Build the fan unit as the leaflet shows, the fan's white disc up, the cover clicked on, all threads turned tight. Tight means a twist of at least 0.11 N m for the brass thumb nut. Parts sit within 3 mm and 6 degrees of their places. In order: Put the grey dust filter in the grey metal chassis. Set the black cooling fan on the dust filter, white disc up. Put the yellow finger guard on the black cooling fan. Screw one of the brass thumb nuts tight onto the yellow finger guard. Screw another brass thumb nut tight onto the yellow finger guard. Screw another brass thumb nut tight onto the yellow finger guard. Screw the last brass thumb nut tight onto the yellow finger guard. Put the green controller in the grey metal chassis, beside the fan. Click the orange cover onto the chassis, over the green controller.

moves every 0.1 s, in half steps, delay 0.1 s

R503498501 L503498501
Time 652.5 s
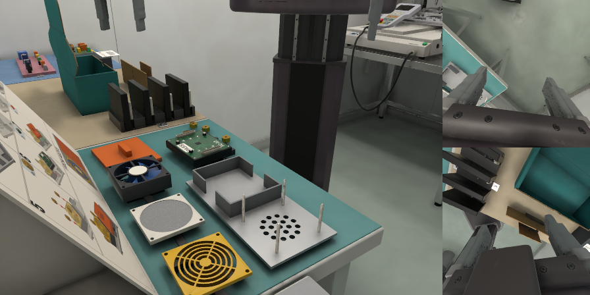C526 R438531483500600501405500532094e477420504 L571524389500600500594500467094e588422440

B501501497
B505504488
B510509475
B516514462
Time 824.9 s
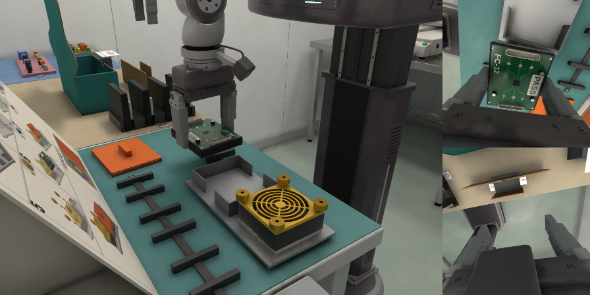C526 R445531523501600500448500586094e489421514 L493566388499600503417501444085e521445398

L544490412503506499500
L542490416503506499500
L540494426503506499500
L527508449
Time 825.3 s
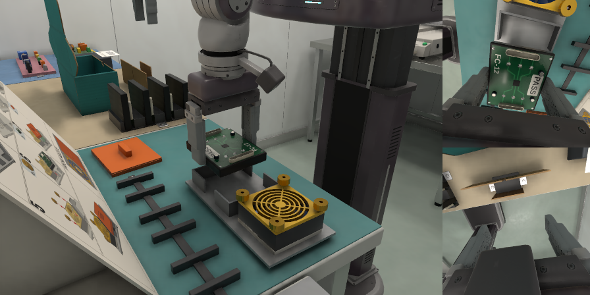C526 R445531523501600500448500586094e489421514 L501564371500600506414503448085e528445386

L514520473501502498500
L507518490
hold
hold
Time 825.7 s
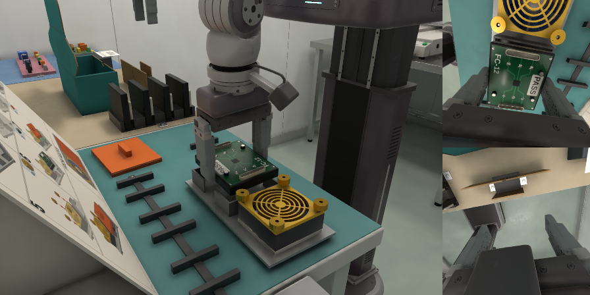C526 R445531523501600500448500586094e489421514 L503567368501600506414504449085e528448383

hold
L501500503
L501506503
L502510501
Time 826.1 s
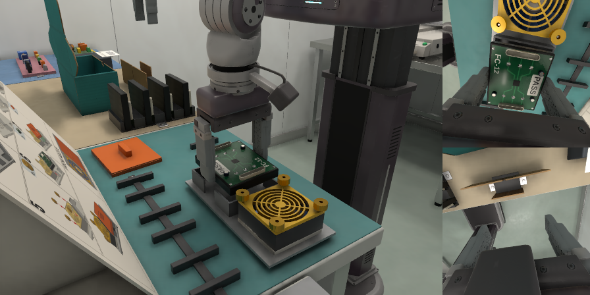C526 R445531523501600500448500586094e489421514 L503568368501600506414504449085e528448383

L502510501
L501506498
L501502494
L501500494495500502500
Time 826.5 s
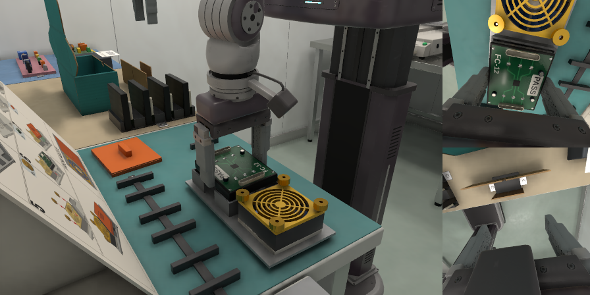C526 R445531523501600500448500586094e489421514 L503570367501600506414504449085e527450383

L501504498492500503500
L502506501489500504500
L503506503492500503500
L503504503495500502500
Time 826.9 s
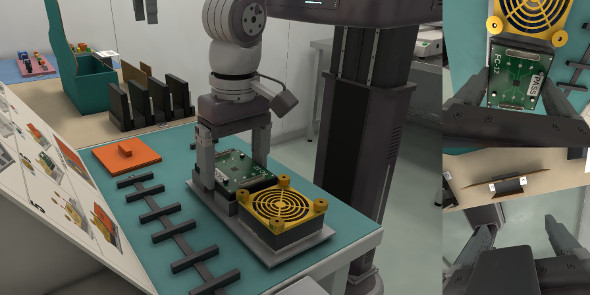C526 R445531523501600500448500586094e489421514 L503571367499600500414499449085e527450384

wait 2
L503498499
L503500499
L503512499
L502524501
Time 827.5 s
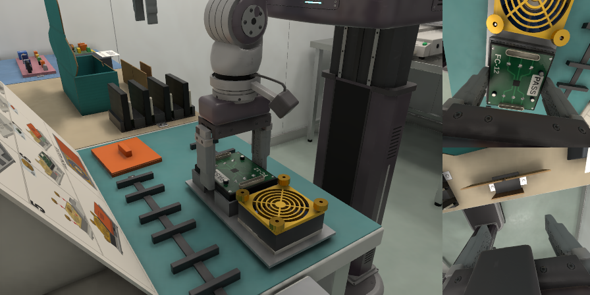C526 R445531523501600500448500586094e489421514 L503572367499600499414498449085e526451384

L502522501
L502512501500500500510
hold
L502500501
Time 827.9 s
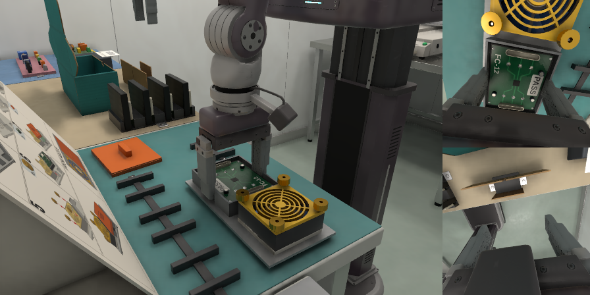C526 R445531523501600500448500586094e489421514 L503576368499600499414499449094e525454384

hold
hold
hold
L503474499
L502450501
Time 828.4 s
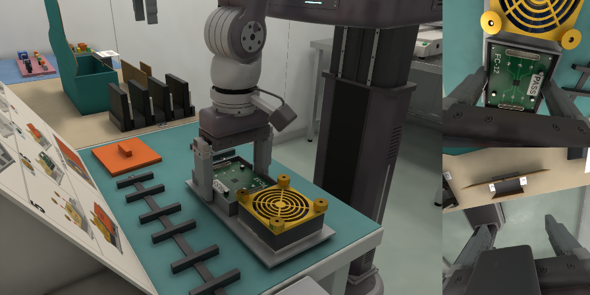C526 R445531523501600500448500586094e489421514 L503576368499600499414499449094e526453384

L493434506
L480434515500500500460
L451456531500498500460
L425482550501496498460
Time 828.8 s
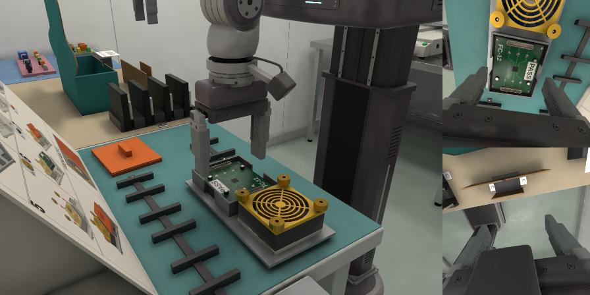C526 R445531523501600500448500586094e489421514 L499563370498600499414498449061e526444389

L409498560501496498481
L406502563502496501500
L406502563502496501500
L409500562502494501500
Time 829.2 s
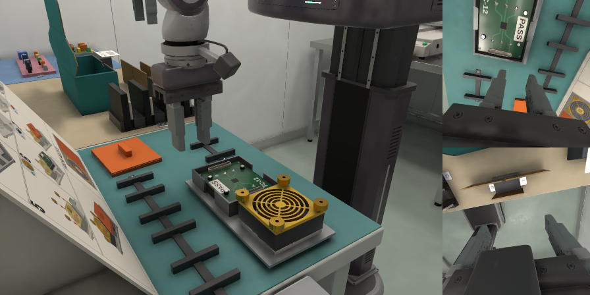C526 R445531523501600500448500586094e489421513 L481563382500600499416499446035e517449398

L409500562
L407502561501496503500
L407504561502496501500
L416506556502496501500
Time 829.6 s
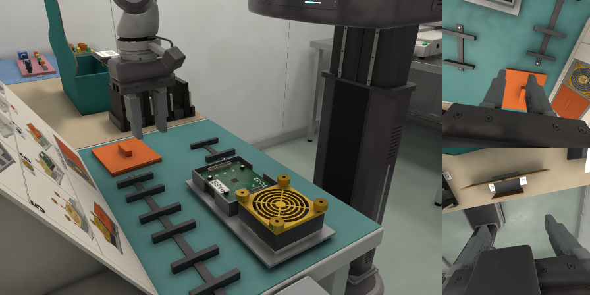C526 R445531523501600500448500586094e489421514 L461563395500600499418500443035e508458407

L441516539
L469524521501498503500
L490520509
hold
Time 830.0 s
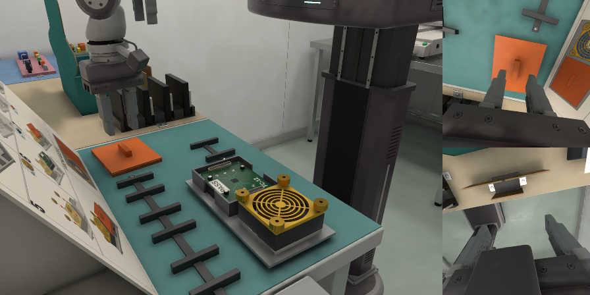C526 R445531523501600500448500586094e489421513 L450566402500600500419500442035e505467411

hold
hold
L503520499498500499500
L504540500
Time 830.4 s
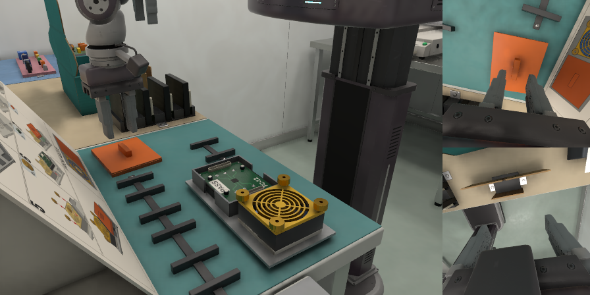C526 R445531523501600500448500586094e489421514 L450567402500600500419500442035e504468411

L504546500498502499500
L503540497
L503526497
L503512499499500502465
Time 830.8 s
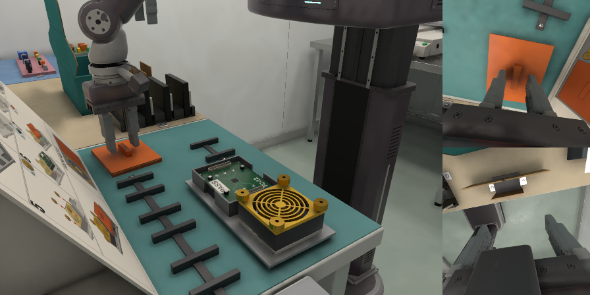C526 R445531523501600500448500586094e489421513 L450577402501600499418500442035e504476411

hold
hold
hold
L507478499
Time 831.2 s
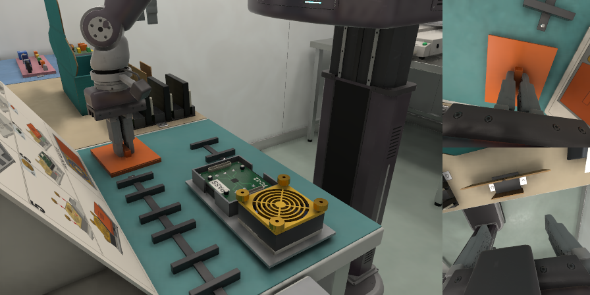C526 R445531523501600500448500586094e489421514 L450577402501600499418500442011e504476411

L514458493
L531450479
L552456466500502500500
L573468454
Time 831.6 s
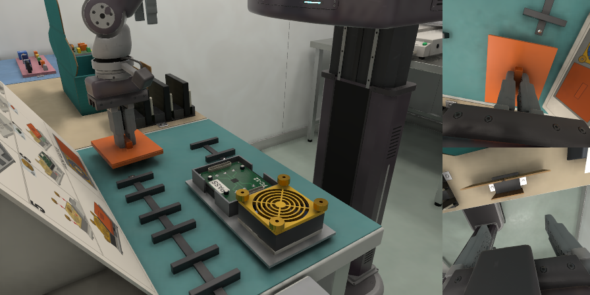C526 R445531523501600500448500586094e489421514 L454570400500600498418499442011e506464409

L584480445501504498500
L590488442
L590488442499504497500
L590488442
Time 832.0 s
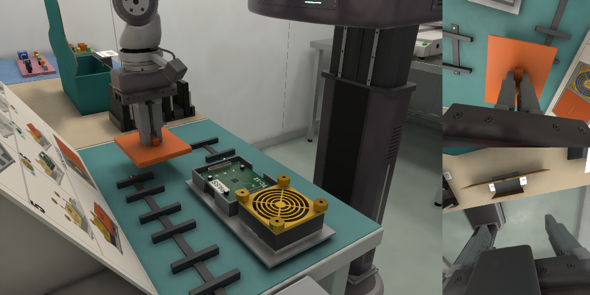C526 R445531523501600500448500586094e489421514 L471566389500600499417499444011e514453401

L590488442498504499500
L590490442500504500500
L589490443501504498500
L586490444
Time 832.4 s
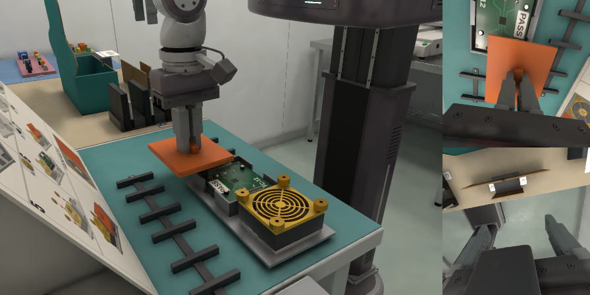C526 R445531523501600500448501586094e489421514 L489564377500600499415499447011e522446392

L577494449499504497500
L556508464
L531520481
L512518492
